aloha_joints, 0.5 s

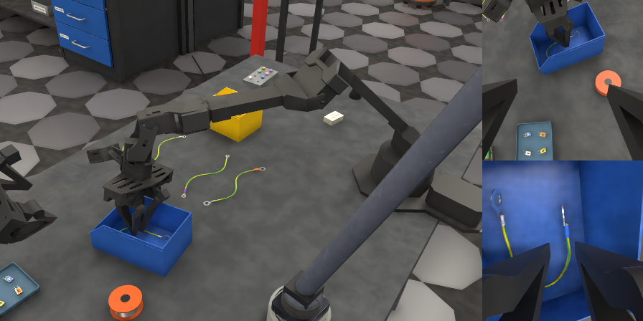R joints 61 49 47 13 73 44, 319 79 53, -9 28 -96, -24 93 29, 18. L joints 25 -27 122 36 63 97, 286 250 242, 14 -64 -76, -97 4 -22, 66. Camera -214 408 667, 53 -60 -60, -73 -68 5
[0.431, -0.468, 2.127, 0.623, 1.094, 1.696, 1.00, 1.059, 0.861, 0.813, 0.225, 1.268, 0.759, 0.28]

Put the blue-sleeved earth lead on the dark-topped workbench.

[0.431, -0.468, 2.127, 0.623, 1.094, 1.696, 1.00, 1.071, 0.903, 0.809, 0.225, 1.231, 0.759, 0.28]
